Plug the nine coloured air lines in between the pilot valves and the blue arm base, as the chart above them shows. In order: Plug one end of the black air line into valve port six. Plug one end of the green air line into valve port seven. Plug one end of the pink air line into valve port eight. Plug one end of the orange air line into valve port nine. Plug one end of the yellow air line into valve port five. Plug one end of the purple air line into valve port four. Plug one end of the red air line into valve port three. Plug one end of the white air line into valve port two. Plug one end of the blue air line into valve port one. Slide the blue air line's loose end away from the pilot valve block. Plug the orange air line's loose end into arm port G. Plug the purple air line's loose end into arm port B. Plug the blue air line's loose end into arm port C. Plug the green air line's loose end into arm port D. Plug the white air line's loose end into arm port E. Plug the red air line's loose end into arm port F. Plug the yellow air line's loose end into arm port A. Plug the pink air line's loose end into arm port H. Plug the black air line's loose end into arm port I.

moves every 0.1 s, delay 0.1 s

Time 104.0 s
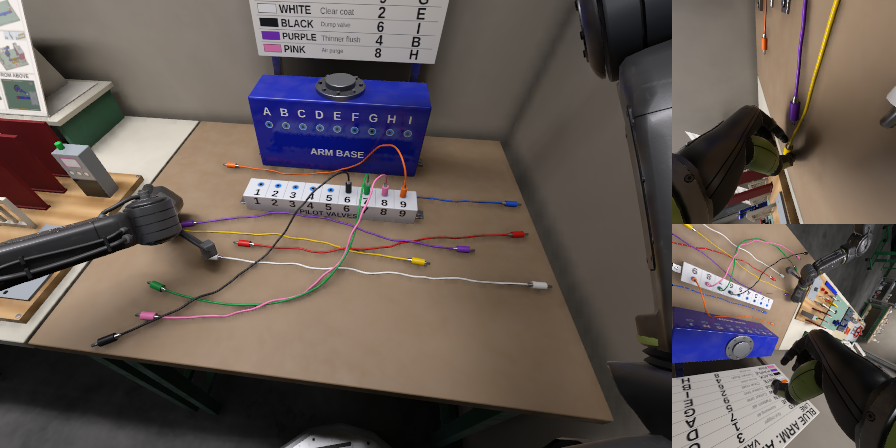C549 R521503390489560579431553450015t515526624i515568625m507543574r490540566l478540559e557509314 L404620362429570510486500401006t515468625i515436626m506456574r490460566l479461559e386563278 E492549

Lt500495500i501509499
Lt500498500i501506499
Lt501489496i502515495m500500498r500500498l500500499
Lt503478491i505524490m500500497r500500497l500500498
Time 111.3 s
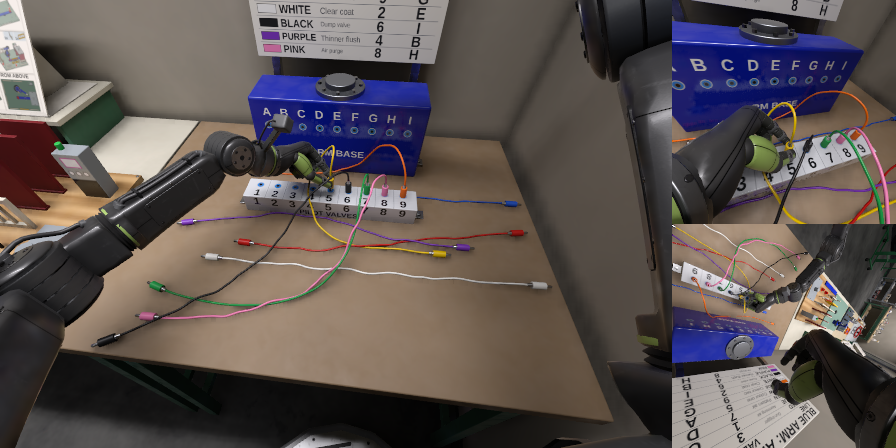C549 R521503390489560579431553450015t515526624i515568625m507543574r490540566l478540559e557509314 L498604380569572492488500401001t517464625i517441626m506455562r490457556l478458550e416577298 E492549

Lt502477491i503524490
Lt502474489i505526489
Lt503472487i506528487
Lt503471487i506529486
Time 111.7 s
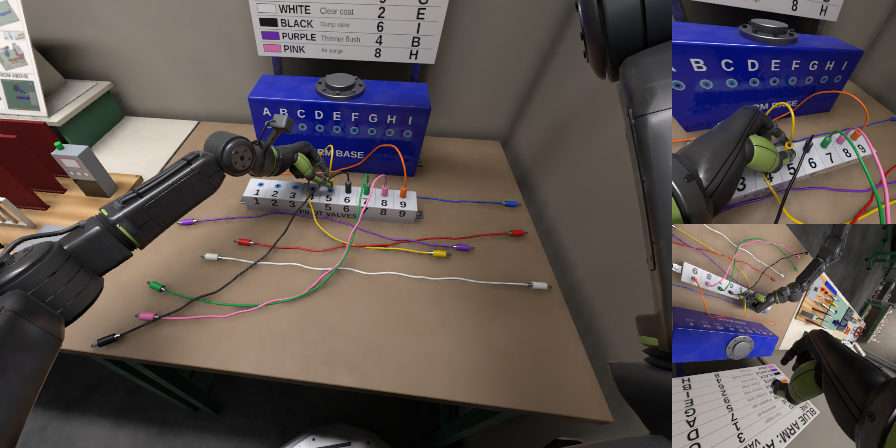C549 R521504390489560579431553450015t515526624i515568625m507543574r490540566l478540559e557509314 L498605380569572492488500401000t517463624i516441626m506455562r490457556l478458550e416577297 E492549

hold
Li506530486
L500503498
L500508496
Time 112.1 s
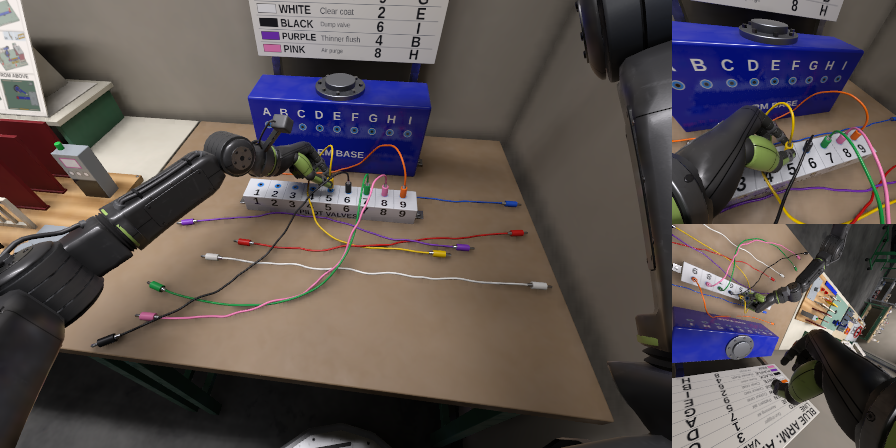C549 R521504390489560579431553450015t515526624i515568625m507543574r490540566l478540559e557509314 L498605380569572492488500401000t517463624i516441626m506455562r490457556l478458550e416577297 E492549

L500515495
L500517495
L499517494t501472487i506530485
L501513494
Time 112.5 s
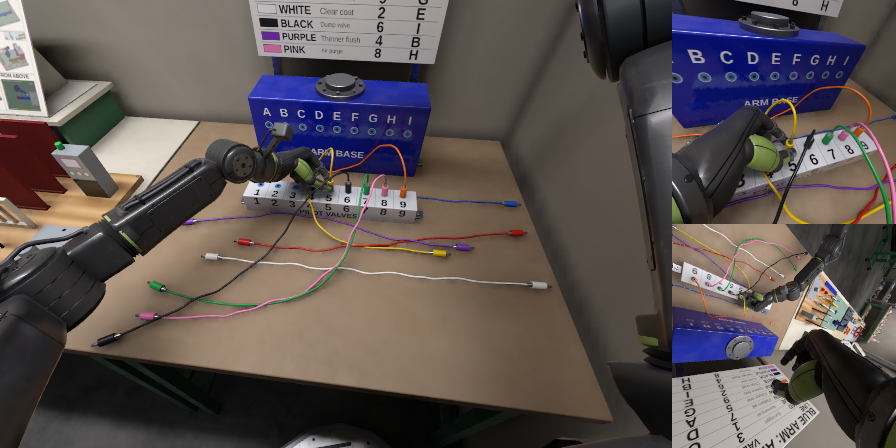C549 R521503390489560579431553450015t515526624i515568625m507543574r490540566l478540559e557509314 L498608379569572493489501401000t519462624i515441626m506455562r490457556l478458550e416579297 E492549

L502510494
L501511493
L500512492
L499513493
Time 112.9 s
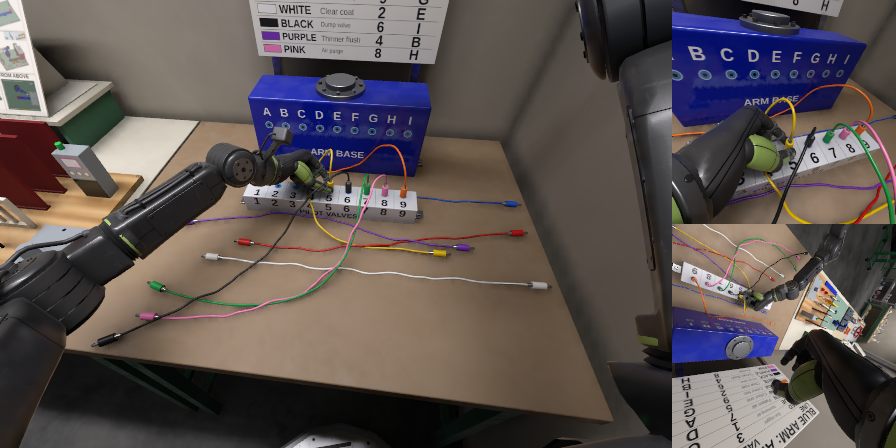C549 R521503390489560579431553450015t515526624i515568625m507543574r490540566l478540559e557509314 L498608379570571494489502401000t519462624i516440626m506455562r490457556l478458550e416580296 E492549

L499513495
L500513496
L501511497
L501501499
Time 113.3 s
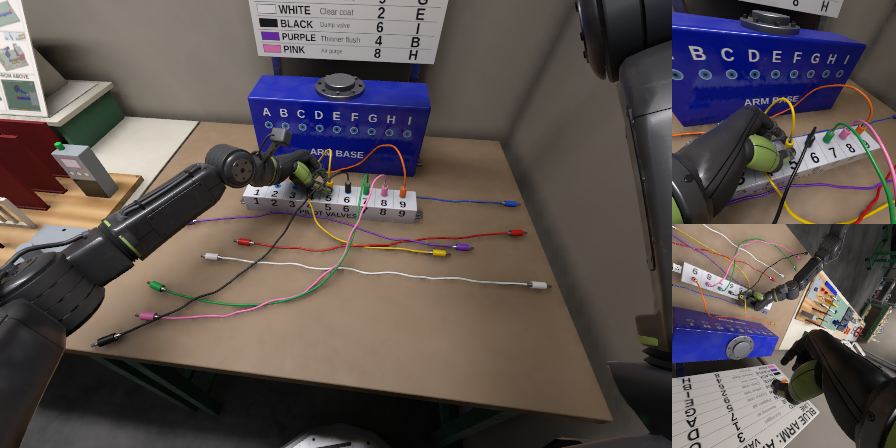C549 R521503390489560579431553450015t515526624i515568625m507543574r490540566l478540559e556509315 L497609379570571494489502401000t519462624i516440626m506455562r490457556l478458550e415580296 E492549

L501492501
L501490501
hold
L500491499
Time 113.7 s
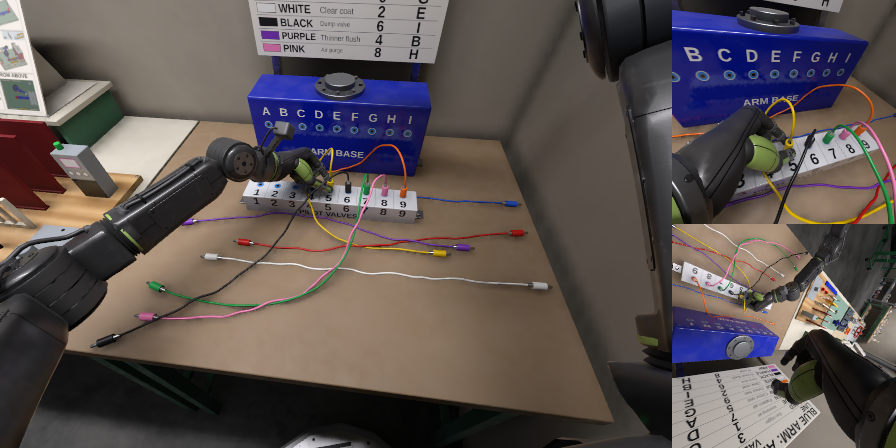C549 R521504390489560579431553450015t515526624i515568625m507543574r490540566l478540559e556509314 L498608379568572491488499401000t518462624i515440626m506455562r490457556l478458550e416579297 E492549

hold
hold
L499495499501500500500
Lt500476490i505528488
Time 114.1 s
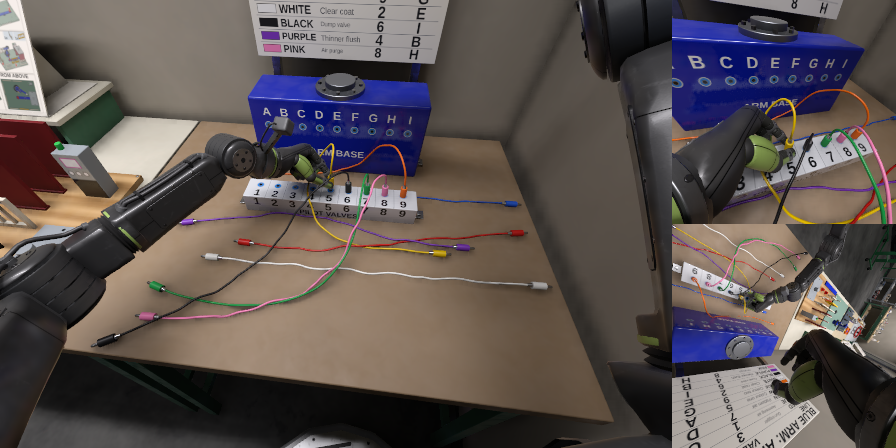C549 R521503390489560579431553450015t515526624i515568625m507543574r490540566l478540559e557509314 L498605379569572492488500401000t518462624i515440626m506455562r490457556l478458550e416578297 E492549

Lt499485495i504520493
L500504499t499487496i503517495
L500506498t499487496i502517494e501500501
L500506498t498492497i500511496m500501503r500501502l500501501
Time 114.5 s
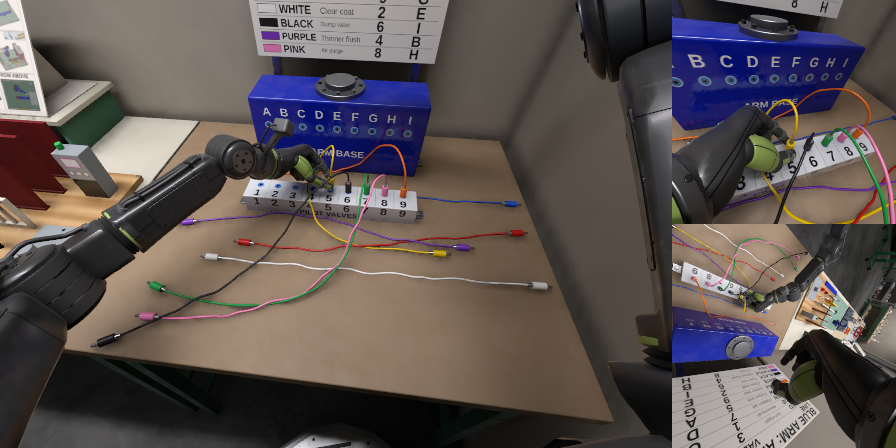C549 R521504390489560579431553450015t515526624i515568625m507543574r490540566l478540559e557509314 L498606379569572492488500401001t518464625i517441627m506455562r490457556l478458550e416578297 E492549

Lt497502499i499500498m500501504r500501504l501502505
Lt497508499i498492499m500500507r500502508l501503507
Lt498509500i499491500m500501505r500501505l500501504
Lt499508500i499491500m500500503l500500502
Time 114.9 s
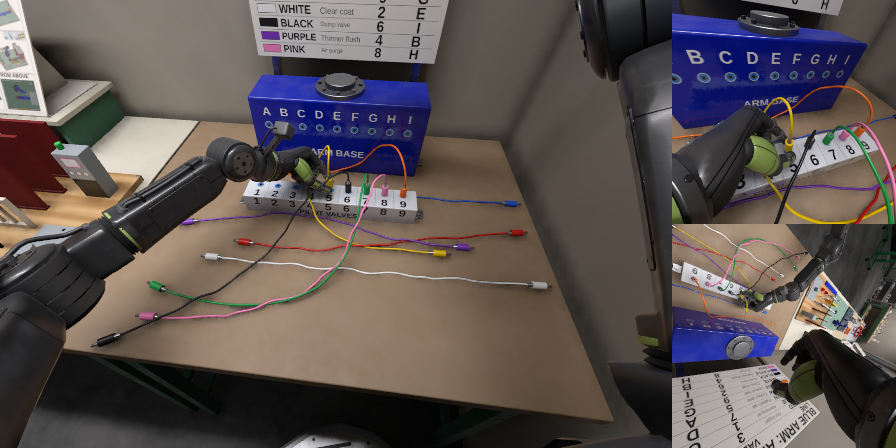C549 R521503390489560579431553450015t515526624i515568625m507543574r490540566l478540559e556509314 L498608379569572492488500401007t515469624i515437625m506456568r490459562l479461556e416578297 E492549

Lt500504500i500497500m500500502r500500502l500500502
Lt500501500m500500502
L500496498i500501500m500500502r500500502
L500486499m500500502r500500502l501500501
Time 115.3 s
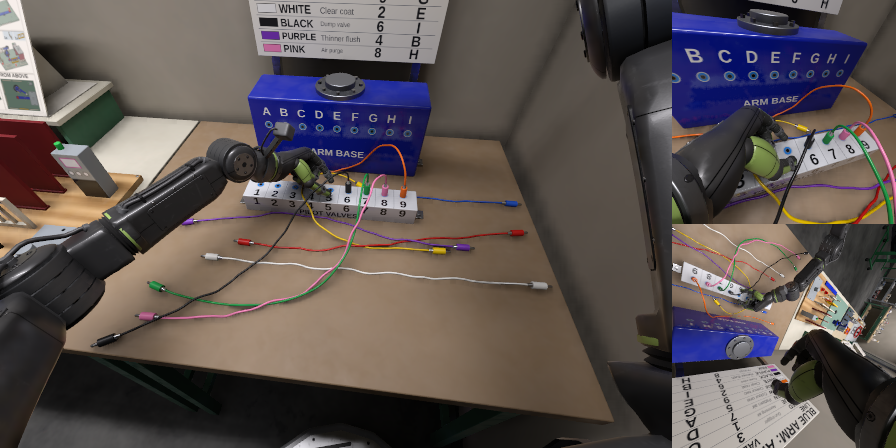C549 R521503390489560579431553450015t515526624i515568625m507543574r490540566l478540559e556509314 L498608379569572492488500401015t515474624i515432625m507456571r490459564l478461558e416578297 E492549

L500476499m500500502l501500501
L500481499m500500502r500501501
hold
Lm500500501
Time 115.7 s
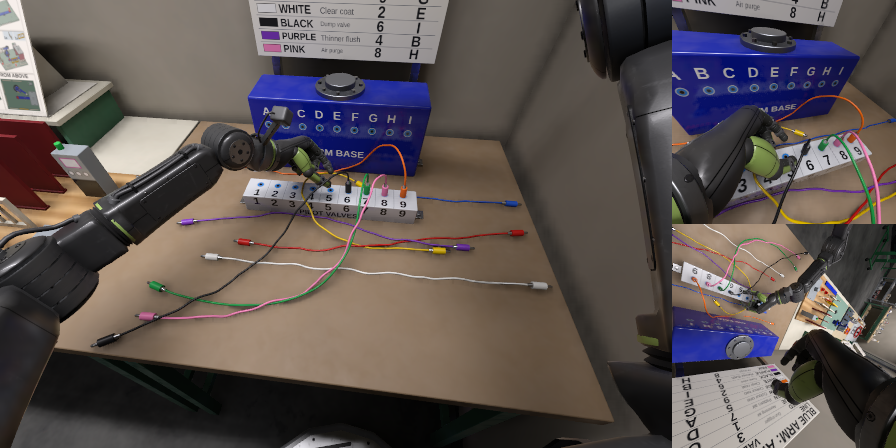C549 R521503390489560579431553450015t515526624i515568625m507543574r490540566l478540559e556509314 L498601379569572492488500401015t515474624i515432625m507456573r490459566l479461559e415575298 E492549

hold
R500500498 L500498499
R500502497500503501500 L496495499
R499506495500506503500 L492490499
R497513492500511506500 L486483498
R497518490500515508500 L481477495501502502500
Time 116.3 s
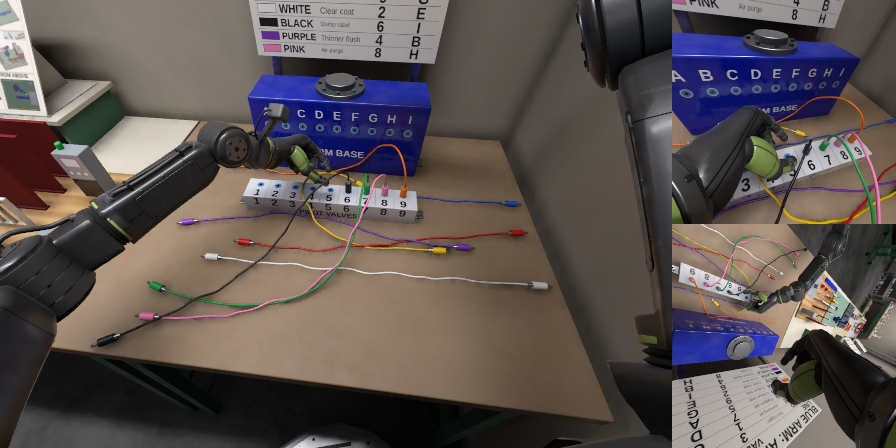C549 R521505390491560580428552453015t515526624i515568625m507543574r490540566l478540559e560512316 L496599379569572492488500401015t515474624i515432625m507456574r490460566l479461559e414574298 E492549

R497520489499516509500 L480474483504505504500
R496520488499516509500 L483473470506509506500
R495520487499517509500 L485474460508511509500
R495520488499518509500 L487474455509513510500e472483485
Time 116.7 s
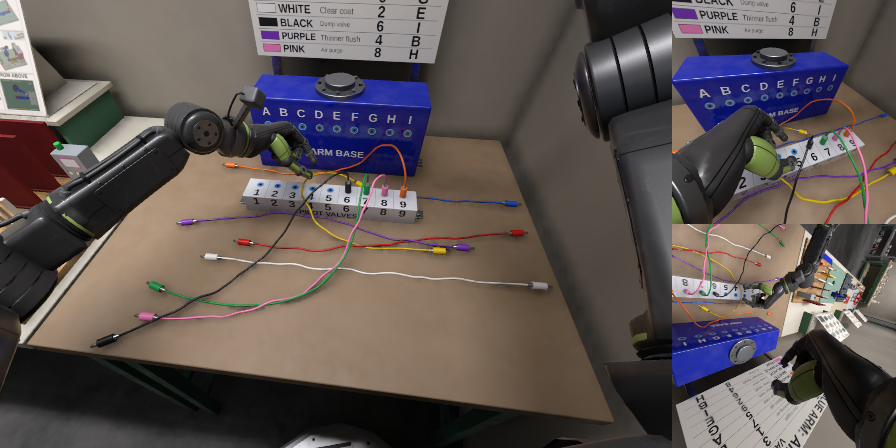C549 R520513386503560580414542471015t515526624i515568625m507543574r490540566l478540559e570527320 L488590373564576491481504402015t515474624i515432625m507456574r490460566l479461559e405570294 E492549

R496520489499518509500 L487474457509514510500
R497521490499517509500 L487474464508514510500
R497520491499517509500 L488474476508514511500
R497520492499517509500 L488474488509514511500
